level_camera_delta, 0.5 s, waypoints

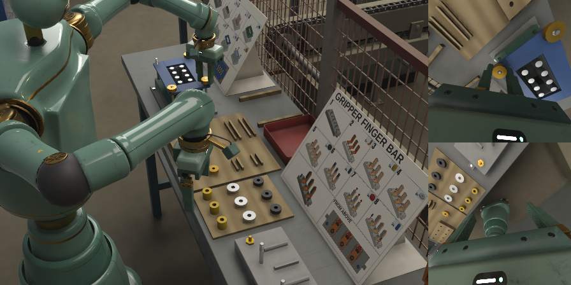R -56 821 907, 0 100 0, -26 -1 -97, 110. L -49 921 1533, 0 100 -1, -84 0 54, 29. Base. Camera 1041, -1 61 79, 100 2 0

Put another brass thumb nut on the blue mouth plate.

R500500500 L500500500501632498471 B500500500
